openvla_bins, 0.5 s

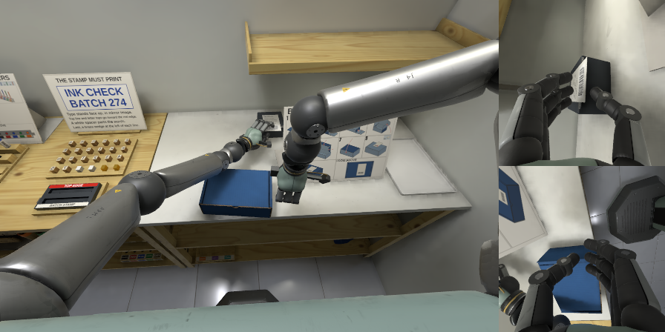R 114 83 620, 1 55 84, -13 83 -54, 7, tips 0 -13 144, 23 12 146, 0 12 146, -23 12 146. L 80 -160 885, 60 -47 65, 1 82 58, 25, tips 0 22 145, 23 -23 146, 0 -21 146, -23 -23 147. Base. Head -3 52. Camera 677, 0 -62 -79

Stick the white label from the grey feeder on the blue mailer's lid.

128 128 128 128 128 128 21 128 128 128 128 128 128 128 128 128 128 128 128 128 128 128 128 128 128 0 128 128 128 128 128 128 128 140 123 128 128 128 128 128 128 128 128
